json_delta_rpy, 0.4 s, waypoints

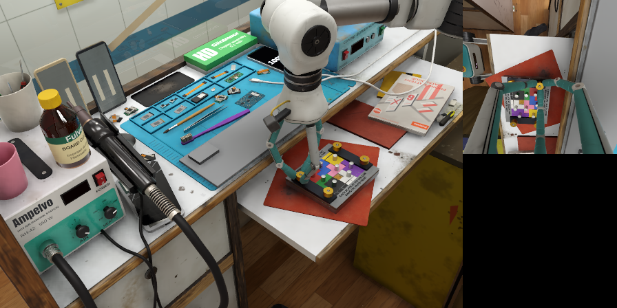R 612 8 749, -1 0 -100, 89 -46 -1, 12, tips 0 -13 198, 11 6 199, -10 8 199. Base. Camera 235 498 1339, 57 -49 -65, -70 -71 -8

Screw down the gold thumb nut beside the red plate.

{"arm": {"position": {"x": -0.3, "y": -0.2, "z": 0.8}, "rotation": {"roll": -0.3, "pitch": -0.3, "yaw": -60.3}, "grip": 0.00, "thumb": {"thumb_x": 0.0, "thumb_y": 8.8, "thumb_z": -2.9}, "index": {"index_x": -11.8, "index_y": -7.0, "index_z": -5.1}, "middle": {"middle_x": 11.1, "middle_y": -9.9, "middle_z": -5.0}}, "base": {"forward": 0.0, "left": -0.1, "turn_left": 0.0}}
